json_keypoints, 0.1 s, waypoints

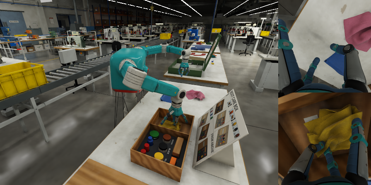R 358 -452 48, 0 0 -100, -19 98 0, 0, tips 0 -7 126, 81 0 120, 0 5 127, -80 0 120. L 513 228 150, 1 0 -100, 94 -34 1, 40, tips 0 27 124, 96 0 109, 0 -27 123, -96 0 109. Base. Camera 220 -1206 616, -10 90 -43, 99 11 -1
{"right": {"points": [357.8, -452.1, 168.0, 360.2, -461.9, 48.0, 356.4, -442.3, 48.0], "thumb": [0.0, -7.1, 125.9], "index": [80.6, 0.0, 120.0], "middle": [0.0, 4.8, 127.3], "ring": [-79.5, 0.0, 120.1]}, "left": {"points": [512.1, 228.1, 270.2, 541.1, 217.9, 150.4, 484.4, 238.2, 150.0], "thumb": [0.0, 26.9, 123.6], "index": [95.7, 0.0, 108.9], "middle": [0.0, -26.7, 123.1], "ring": [-96.2, 0.0, 108.6]}, "base": [0.0, 0.0, 0.000]}

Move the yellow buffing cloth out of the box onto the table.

{"right": {"points": [356.0, -452.6, 180.1, 358.3, -462.5, 60.1, 354.7, -442.8, 60.1], "thumb": [0.0, 6.0, 119.2], "index": [78.7, 0.0, 121.2], "middle": [0.0, -13.3, 118.6], "ring": [-76.8, 0.0, 121.0]}, "left": {"points": [510.3, 228.6, 269.4, 540.5, 218.1, 149.8, 483.7, 238.4, 148.9], "thumb": [0.0, 27.0, 123.6], "index": [95.7, 0.0, 108.5], "middle": [0.0, -26.8, 123.1], "ring": [-95.9, 0.0, 108.7]}, "base": [0.0, 0.0, 0.001]}
